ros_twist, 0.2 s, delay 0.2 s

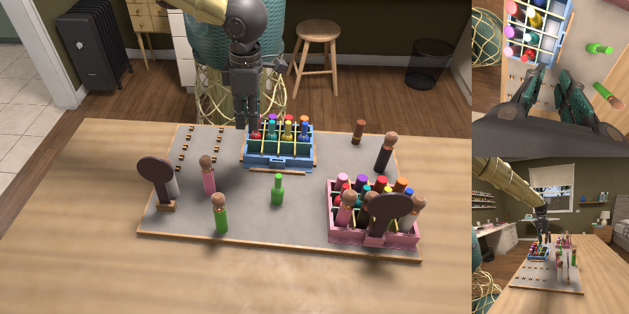R 700 -68 180, 1 1 -100, 96 -27 1, 27. Camera 1295 -151 679, -69 6 -72, 13 99 -5

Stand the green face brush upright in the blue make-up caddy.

twist: {linear: {x: 0.223, y: -0.111, z: 0.030}, angular: {x: 0.00, y: 0.00, z: 0.00}}
gripper: {position: 0.027}
